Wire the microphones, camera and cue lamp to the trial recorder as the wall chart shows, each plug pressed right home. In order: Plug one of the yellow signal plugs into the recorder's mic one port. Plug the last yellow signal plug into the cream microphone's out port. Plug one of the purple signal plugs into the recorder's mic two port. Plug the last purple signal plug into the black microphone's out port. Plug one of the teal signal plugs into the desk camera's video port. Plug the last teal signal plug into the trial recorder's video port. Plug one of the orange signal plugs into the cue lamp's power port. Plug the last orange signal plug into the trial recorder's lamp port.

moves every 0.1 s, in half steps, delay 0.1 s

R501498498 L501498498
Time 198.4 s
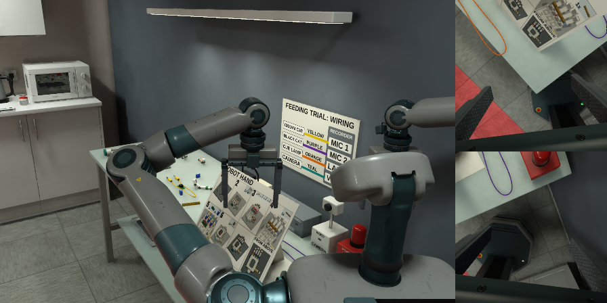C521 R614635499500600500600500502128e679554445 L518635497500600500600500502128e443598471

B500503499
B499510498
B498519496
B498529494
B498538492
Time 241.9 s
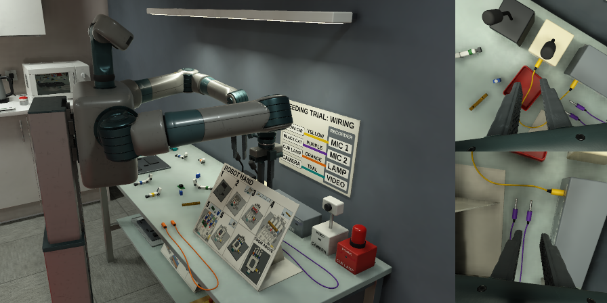C521 R539674605501600496584501554029e533575527 L514655647506598518595500468030e454581697

R495582490489500519500 L506498489
R498600489486500523500
R498596489486500521500e488586547
R494576492490500518500 L499498497
R494546494
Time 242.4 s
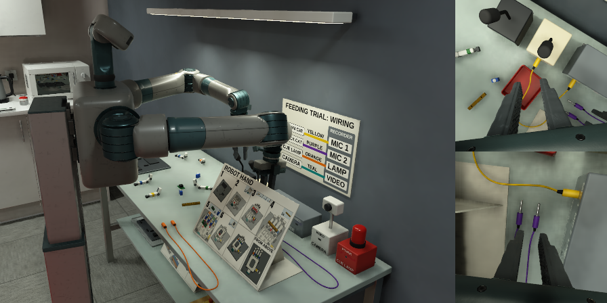C521 R539690604488599488583517553025e531590534 L515656646506598518595500468030e455581697

R495522496499500504503
hold
R499500496500500500495
hold
hold
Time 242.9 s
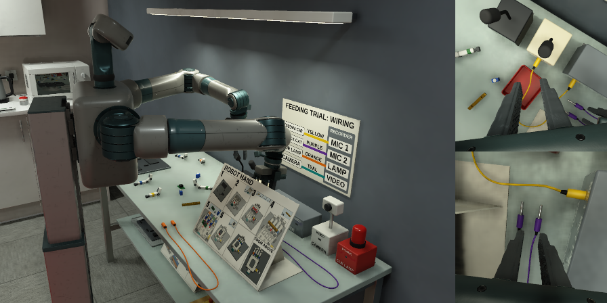C521 R538693603486598487583519553023e531593535 L515656646506598518595500468030e455581697

R498498499
hold
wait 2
R499516497
R499534497
R499558497
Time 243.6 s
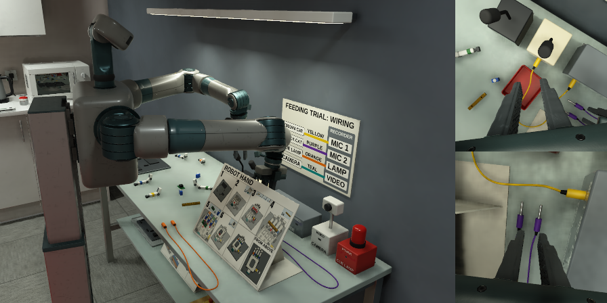C521 R538695603486598487583519553023e531595536 L515656646506598518595500468030e455581697

R501570498
R501570498501502498500
R499564497e487544519
R499552497
R499540497
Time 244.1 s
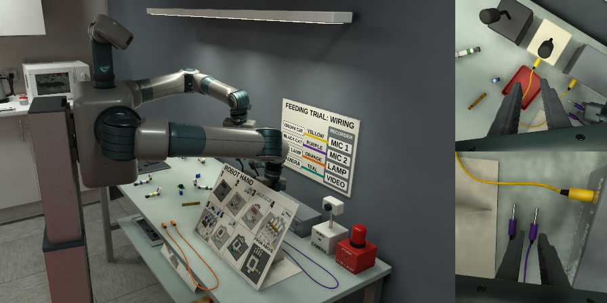C521 R539709603486598487583519552023e529604538 L515656646506598518595500468030e455581697

R499526497
R499512497
hold
R499500497500500500478
hold
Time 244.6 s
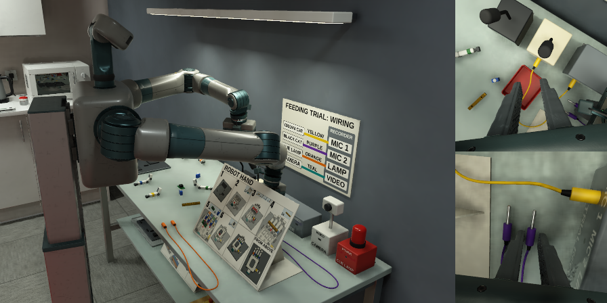C521 R539712603486598487583519552023e528606539 L515655646506598518595500468030e455581697

hold
hold
R499496497
R499476497
R499450496
R503416486501500498500
